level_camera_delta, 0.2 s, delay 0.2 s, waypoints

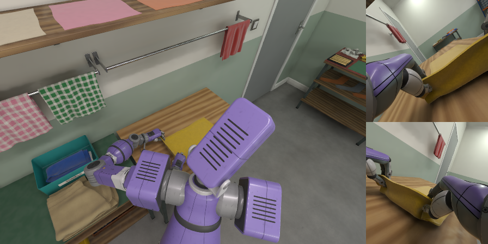R -16 1002 576, -5 79 61, 47 -51 72, 0, tips 17 48 121, 22 57 126, 4 54 124, -12 49 122. L -116 1001 720, 41 86 31, -69 52 -51, 0, tips 15 -42 124, 22 -51 126, 3 -49 126, -13 -47 122. Base. Camera 1052, 2 75 66, 100 -2 0

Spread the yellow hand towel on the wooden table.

R489521493498500501500t503526485i498476489m500491495r500501500 L489521493499500502500t505464479i496525487m502513492 B500500500
